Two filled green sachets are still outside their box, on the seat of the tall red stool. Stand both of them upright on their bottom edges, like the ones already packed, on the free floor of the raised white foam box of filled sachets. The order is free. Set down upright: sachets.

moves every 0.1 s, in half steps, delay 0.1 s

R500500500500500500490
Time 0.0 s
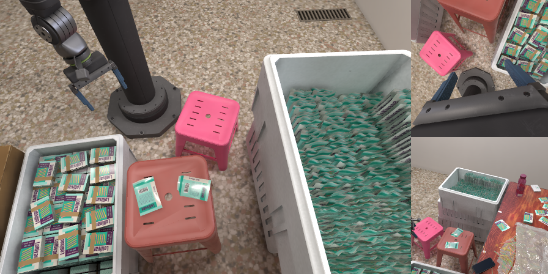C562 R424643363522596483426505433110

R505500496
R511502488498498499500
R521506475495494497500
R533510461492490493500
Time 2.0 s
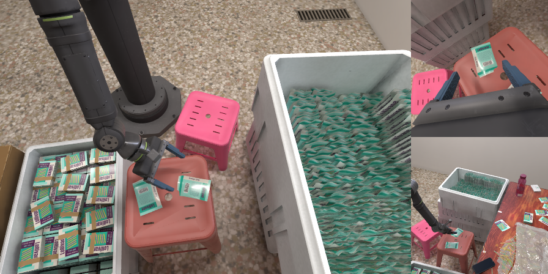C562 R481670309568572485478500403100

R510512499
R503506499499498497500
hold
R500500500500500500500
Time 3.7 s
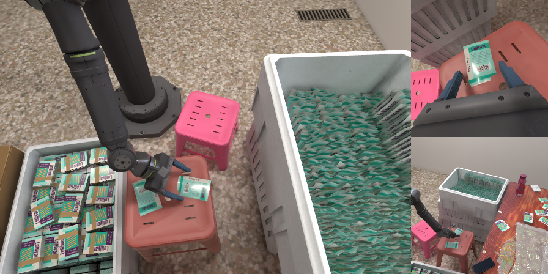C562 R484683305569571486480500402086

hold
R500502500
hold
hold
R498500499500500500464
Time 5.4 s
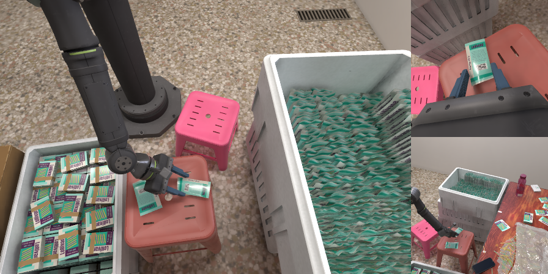C562 R484678303563577493492498400052

R494476490499476527500
R491476491497476530500
R494478494499478531500
R495480497499480531500
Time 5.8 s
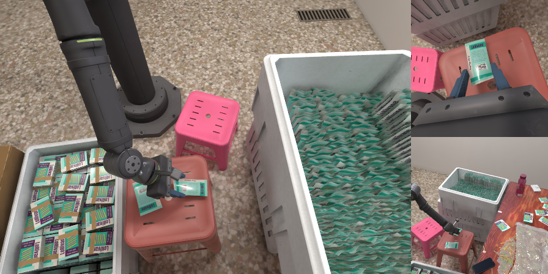C562 R483674301547588501508497400052

R496480500496480532500
R496480503495480534500
R495480504494482536500
R497482505493484533500
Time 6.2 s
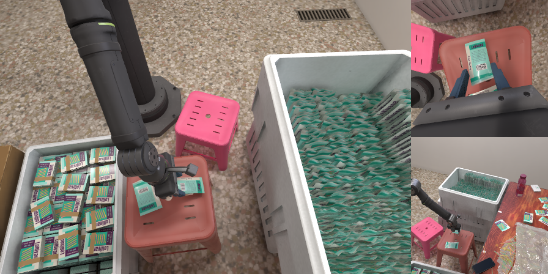C562 R481669302520598503524498403052

R501482507491484532500
R501486507491484534500
R502486508489482533500
R503486511489482533500
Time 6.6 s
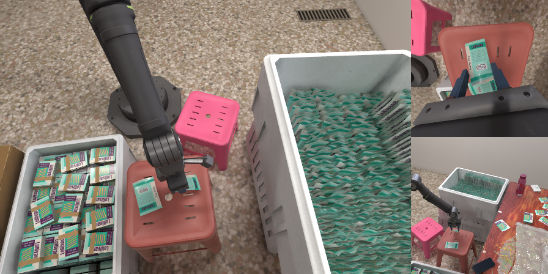C562 R481666303499600497536498407052

R504488514486484533500
R504490514487484532500
R507492513485482531500
R508494514484482530500
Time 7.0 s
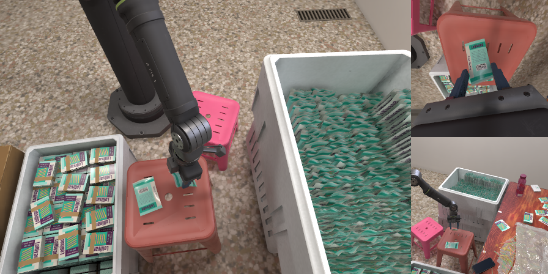C562 R482664306477596486548498412052

R510494515484482530500
R508494514482480529500
R509498517481478526500
R509500517482478524500
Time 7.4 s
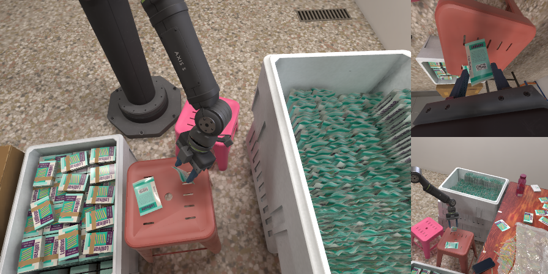C562 R485663310460585466563499422052

R510502515482480524500
R510504515481480522500
R508508514484482516500
R507510508489486512500
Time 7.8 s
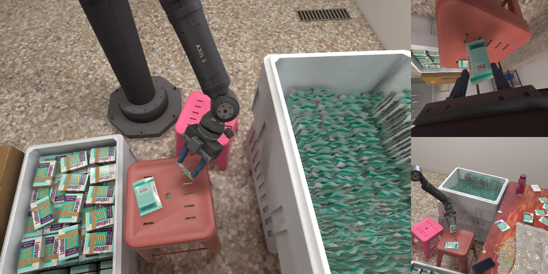C562 R487664312454574451572499431052

R504512505493490508500
R501514503495496504500
R499512502
R500506500500500500500
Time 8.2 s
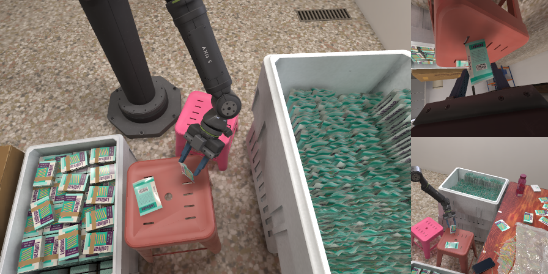C562 R487666313453570446575500434052

hold
R500506500
hold
hold
R500500500500500500500
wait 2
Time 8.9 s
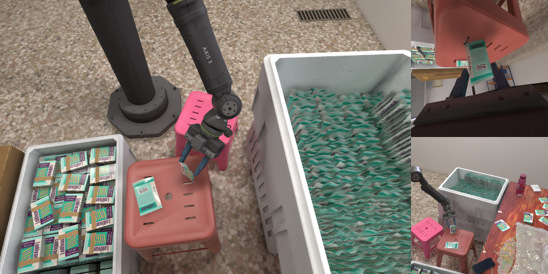C562 R487666313453570446575500434052

hold
R500500500500500500540
R500500500500500500540
R500500500500500500540
R500500500500500500540
R500500500500500500537
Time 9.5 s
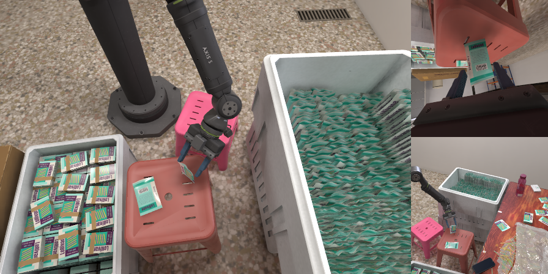C562 R487666313453570446575500434092

hold
hold
hold
hold
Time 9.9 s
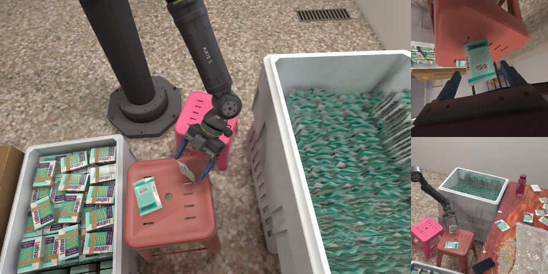C562 R487666313453570446575500434108

hold
R500500500501502498500
R500502500500504496500
R499504497500508491500
